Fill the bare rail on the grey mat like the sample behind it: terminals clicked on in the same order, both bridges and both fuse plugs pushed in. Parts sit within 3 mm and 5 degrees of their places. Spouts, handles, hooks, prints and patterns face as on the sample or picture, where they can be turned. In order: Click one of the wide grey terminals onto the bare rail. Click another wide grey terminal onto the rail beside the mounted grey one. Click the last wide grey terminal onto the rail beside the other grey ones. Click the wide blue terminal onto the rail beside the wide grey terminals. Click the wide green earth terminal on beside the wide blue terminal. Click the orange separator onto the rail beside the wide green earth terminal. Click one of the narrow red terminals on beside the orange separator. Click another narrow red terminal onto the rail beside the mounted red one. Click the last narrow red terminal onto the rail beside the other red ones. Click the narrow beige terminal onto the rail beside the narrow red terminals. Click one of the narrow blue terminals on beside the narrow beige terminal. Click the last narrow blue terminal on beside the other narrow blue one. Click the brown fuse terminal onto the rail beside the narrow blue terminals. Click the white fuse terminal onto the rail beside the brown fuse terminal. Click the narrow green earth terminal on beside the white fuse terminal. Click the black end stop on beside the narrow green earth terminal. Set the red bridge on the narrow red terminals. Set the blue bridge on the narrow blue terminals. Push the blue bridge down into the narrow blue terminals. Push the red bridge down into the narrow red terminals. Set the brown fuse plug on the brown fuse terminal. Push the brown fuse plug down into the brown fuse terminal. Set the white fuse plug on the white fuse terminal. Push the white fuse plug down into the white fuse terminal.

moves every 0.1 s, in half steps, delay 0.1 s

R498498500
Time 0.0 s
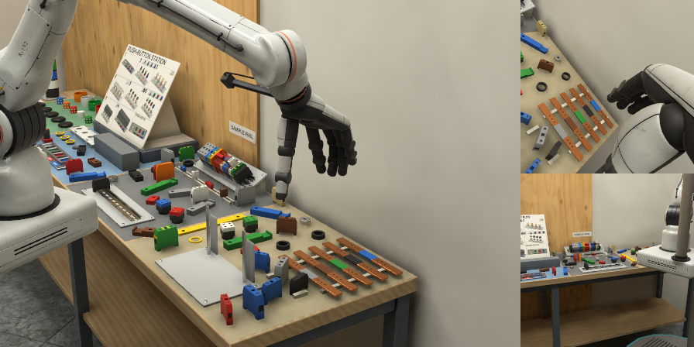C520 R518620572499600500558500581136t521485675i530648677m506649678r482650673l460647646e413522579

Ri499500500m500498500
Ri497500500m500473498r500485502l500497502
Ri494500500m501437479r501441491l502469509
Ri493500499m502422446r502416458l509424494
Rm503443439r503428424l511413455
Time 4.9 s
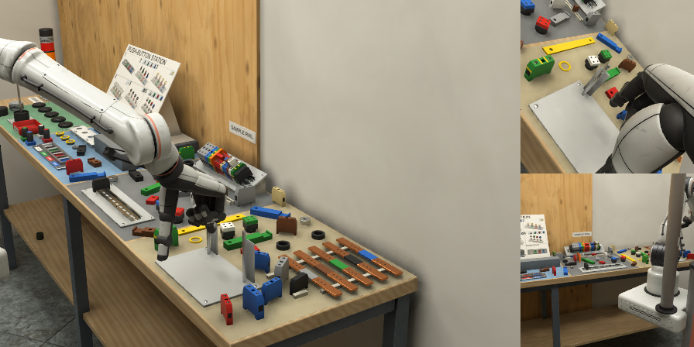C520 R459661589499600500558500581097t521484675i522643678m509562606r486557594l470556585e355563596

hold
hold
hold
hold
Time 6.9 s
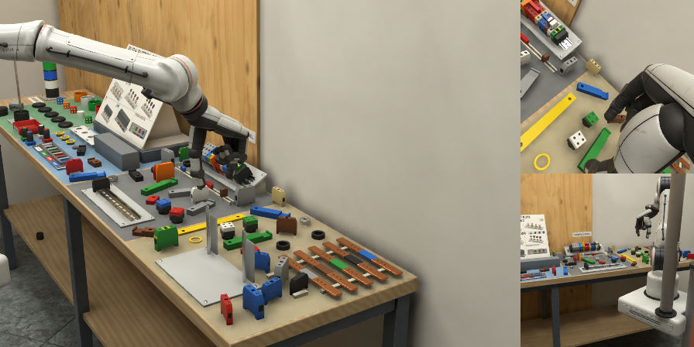C520 R473644646498600500574501568045t521521677i522611678m509562605r486557594l470556585e352561616

R524500605502512498500
R524500605502510498500
R522498606499510496500
R522500606501510496500
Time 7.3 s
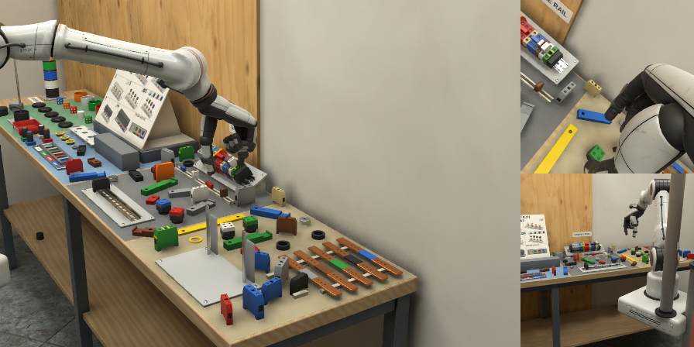C520 R478644668499600499579501561045t521521677i522612678m509562606r486557594l469556585e357565624

R522504606502510498500
R523514601502508498500
R522526596502508498500
R516546580502508498500
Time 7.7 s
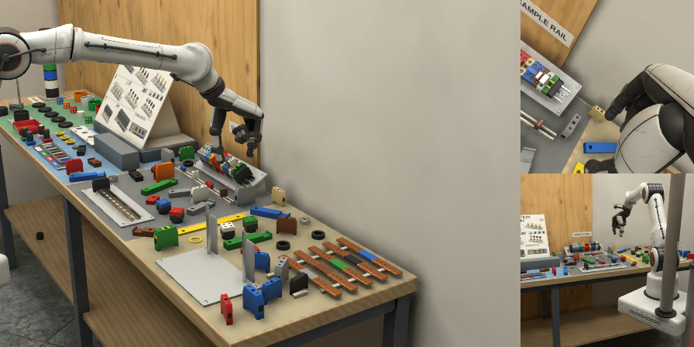C520 R484647690499600499583501556045t521521677i522612678m509562606r486557594l469556585e364571633

R512566563502508498500
R508572537
R504564516502504498500
R500548500
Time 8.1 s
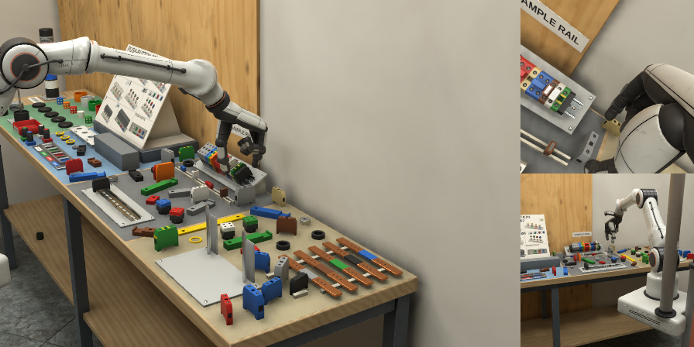C520 R486660700499600500585501552045t521521677i522612678m509562606r486557594l469556585e368577639

R497534497
R499516496
R498504498
hold
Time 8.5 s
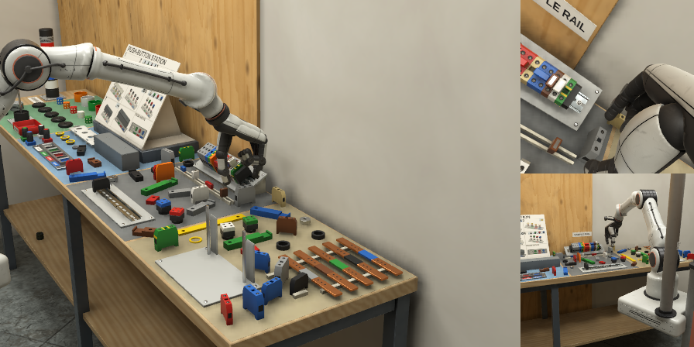C520 R486665700500600500586500552045t521521677i522612678m509562606r486557594l469556585e369577639

hold
hold
hold
R498496498
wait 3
R503506497
R509514496
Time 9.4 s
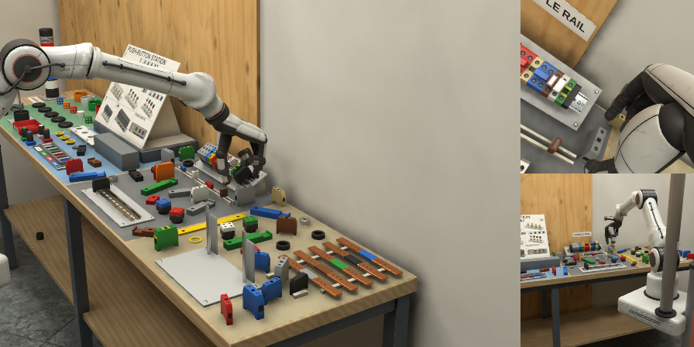C520 R486665700500600500586500552045t521521677i522612678m509562606r486557594l469556585e369577639

R509524496
R505530497
R502532498
R500528498
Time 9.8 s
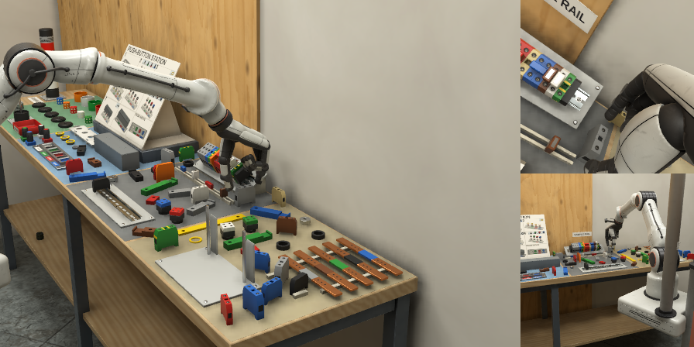C520 R488672699500600500586500552045t521521677i522612678m509562606r486557594l469556585e371580639

R498524498
R498518498
hold
hold
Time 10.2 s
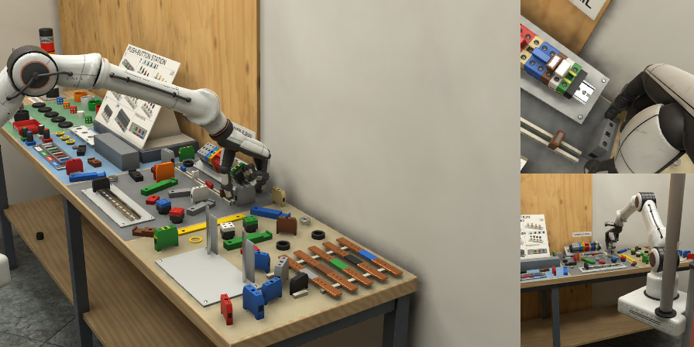C520 R488676699500600500586500552045t521521677i522612678m509562606r486557594l469556585e372581640

hold
hold
Rt500504500i500497500
Rt500506500i500495500
Rt500506500i500495500
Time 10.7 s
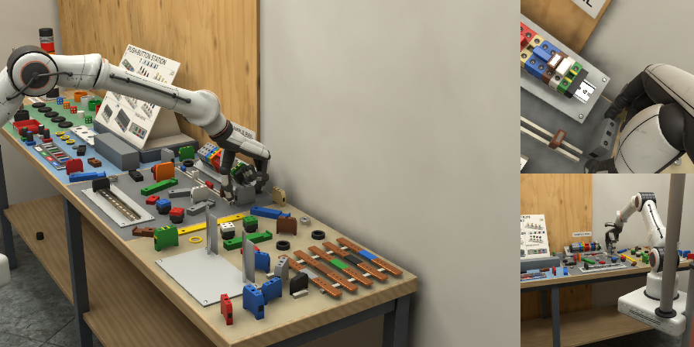C520 R488676699500600500586500552041t521524677i522610678m509562606r486557594l469556585e372581640

Rt500505500i500494500
Rt500504500i500494500
Rt500504500i500494500
Rt500505500i499494500
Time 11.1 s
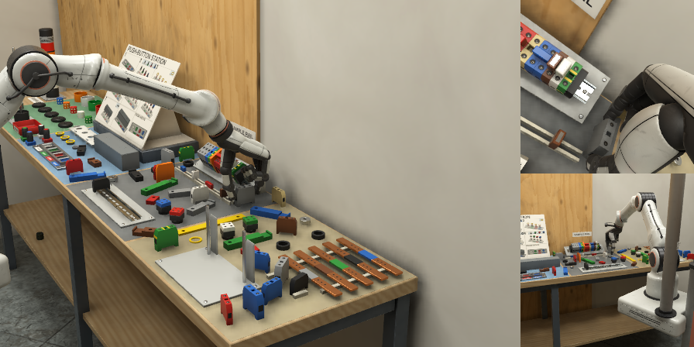C520 R488676699500600500586500552033t521529677i522604679m509562606r486557594l469556585e372581640

Rt500505499i500494499m500500499
Rt501515497i501484497m500500496r500501497l501500497
Rt502525494i503475493m500499495r500500496l501501496
R498496500t503528493i504473492m500500495r500500496
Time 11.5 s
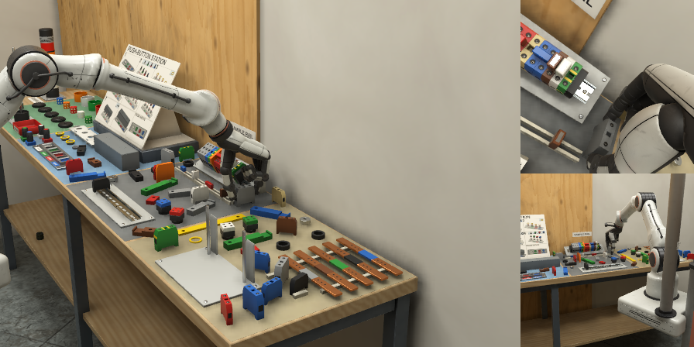C520 R488676699500600500586500552030t521530677i521602678m509562602r486557591l470556582e372581640

R498482500t503529493i504471492m500500495r500500496l501501496
R498462500i503472493m500500496r500500496
R494436499t502529493m500500496r500500496l501501497
R486420501m500500496r500501496l500501497
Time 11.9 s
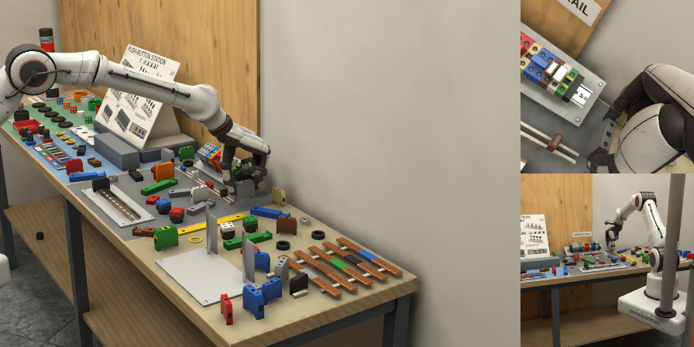C520 R488667699500600500586500552030t521531677i521602678m509562596r486557586l470557578e370579639

R464414504m500500496r500501496l500501497
R440418507m500500496r500501496l500501497
R416438511m500501496r499501496l500501497
R401460514
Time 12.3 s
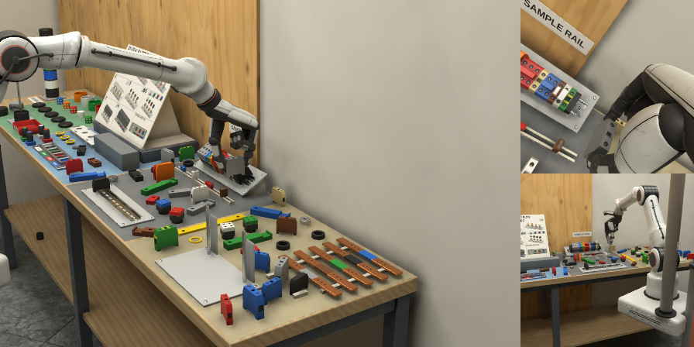C520 R477653701501600501586499551030t521531677i521602678m509562592r486558582l470559574e359569636

R392482514
R392494514498498502500m500501498r500502499l500501499
R392500514
R391500515
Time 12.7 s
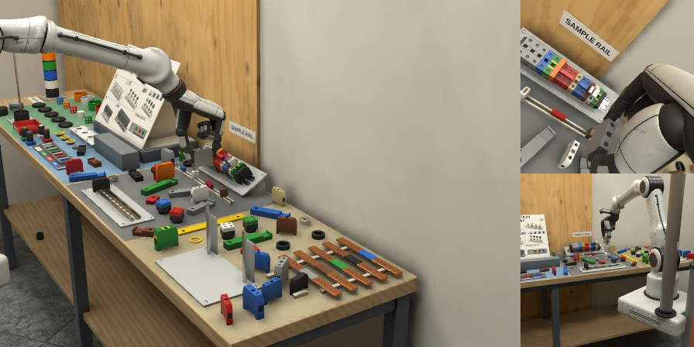C520 R454651704501600500585499552030t521531677i521602678m509563589r486560580l469560573e342559632

R390498513
R390498513
R391500515498498502500
R391500515
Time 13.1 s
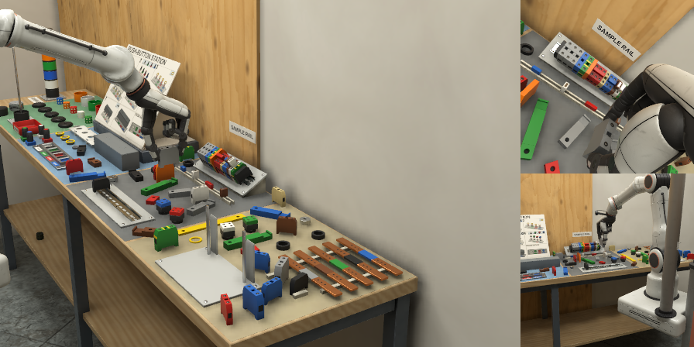C520 R431651707501600500585499552030t521531677i521602678m509564589r486560580l469560573e327554626

R391500515
R391500515
R391508515
R395516516
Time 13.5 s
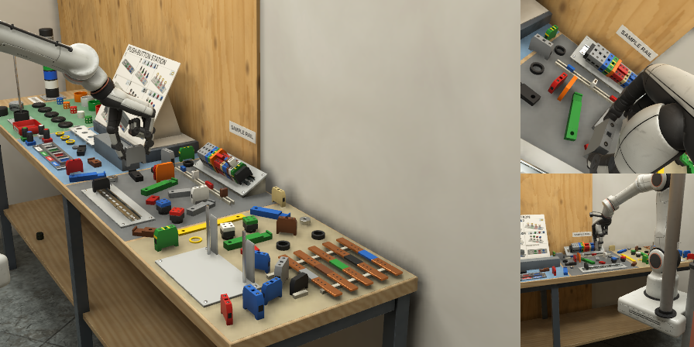C520 R408651711502600500585498552030t521531677i521602678m509564589r486560580l469560573e316552618

R406534517
R420550518499498504500
R444562517
R468558513
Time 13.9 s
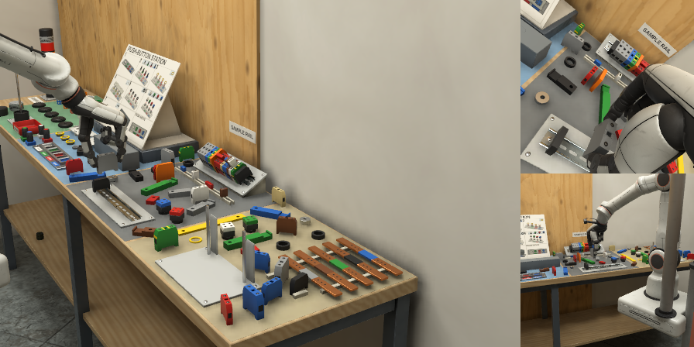C520 R391660714501600500585499553030t521531677i521601678m509564589r486560580l469560573e313552616

R485548507
R493532506
R497516503t501529493r499501499
hold
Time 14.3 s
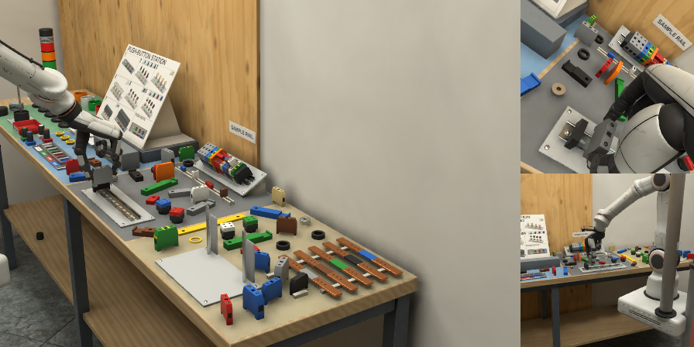C520 R389668716500600499585500553030t521531677i521602678m509564589r486560580l469560573e316552620

hold
hold
hold
R502498498
R503498497
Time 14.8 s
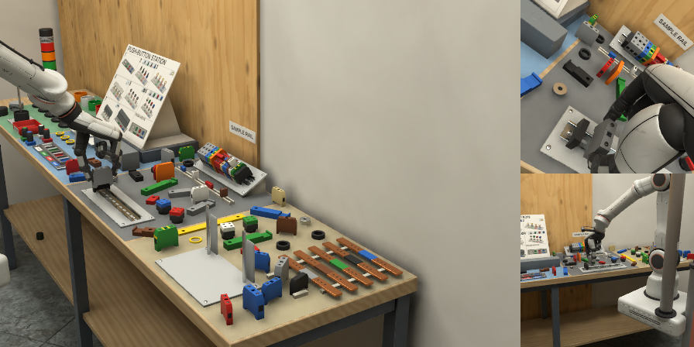C520 R389668716500600500585500553030t520531676i521602678m509564589r485561579l469560573e315552620

hold
hold
hold
R499504504
R496510509502502500500
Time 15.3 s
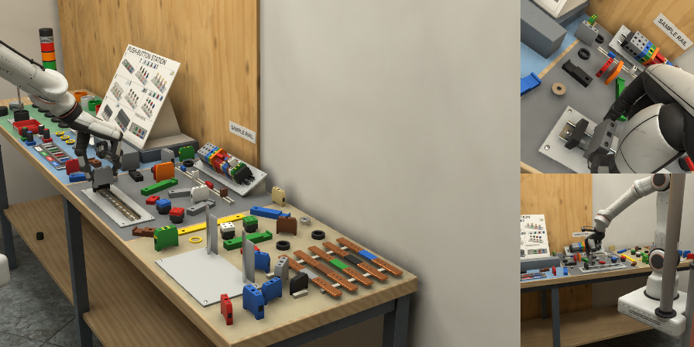C520 R389669716500600500585500553030t520531676i521602678m509564589r485561579l469560573e316552621

R495514513502504502500
R495514513
R496514511
R497514507
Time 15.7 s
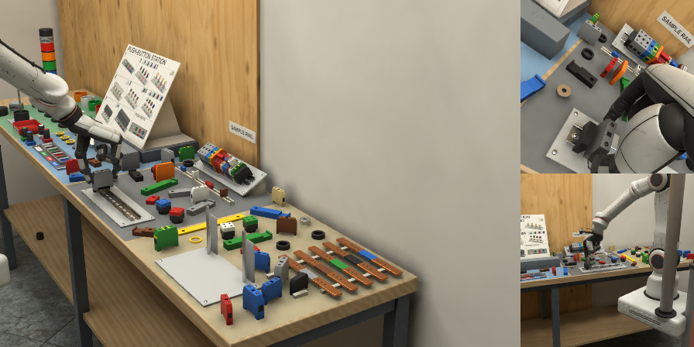C520 R388672720499600501586500551030t520531676i521602678m509564589r485561579l469560573e318553624

R498512502
R498510500
R498512500
R498514500
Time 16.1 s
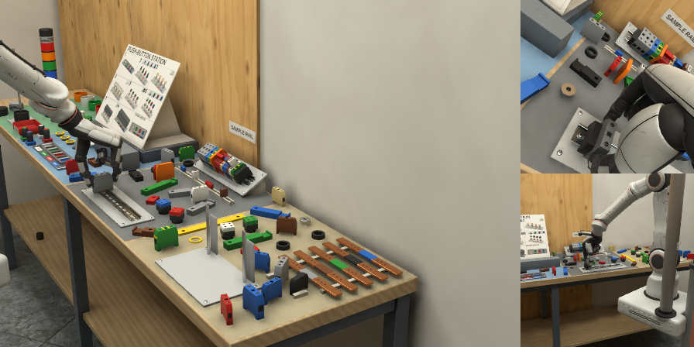C520 R388675720499600501586500552030t519531676i521601678m509564589r485561579l469560573e319553626

R498518500
R500524498
R500524498t505529493
hold
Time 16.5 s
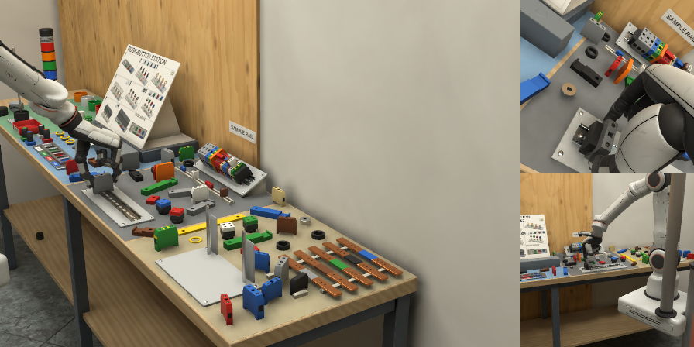C520 R388675720500600501586500551030t519531676i520601678m509564589r485561579l469560573e319553626

hold
R500508498
R499496496
R500494498
